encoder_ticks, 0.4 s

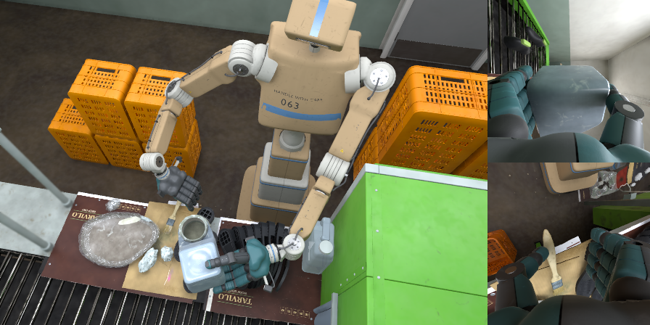R joints -4 50 89 73 -81 -82, 380 -444 56, 8 40 -91, 20 89 41, 82, tips 0 -55 180, 43 52 183, 14 52 183, -14 52 183, -43 52 183. L joints 51 -9 43 -92 43 -90, 733 -217 341, 44 -90 -1, -2 -2 100, 136, tips 0 82 182, 43 -80 184, 14 -80 184, -14 -80 184, -43 -80 184. Torso joints 687. Camera 980 -105 1480, -50 -7 -86, -16 99 2
2000,2612,3064,2884,1122,1113,82,0,-55,180,43,52,183,14,52,183,-14,52,183,-43,52,183,2630,1941,2537,1003,2543,1025,136,0,82,182,43,-80,184,14,-80,184,-14,-80,184,-43,-80,184,687

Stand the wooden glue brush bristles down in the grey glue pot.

1970,2647,2937,3083,1186,939,54,0,-41,180,43,36,184,14,36,184,-14,36,184,-43,36,184,2630,1941,2537,1009,2543,1028,122,0,65,185,43,-72,186,14,-70,186,-14,-70,186,-43,-71,186,687
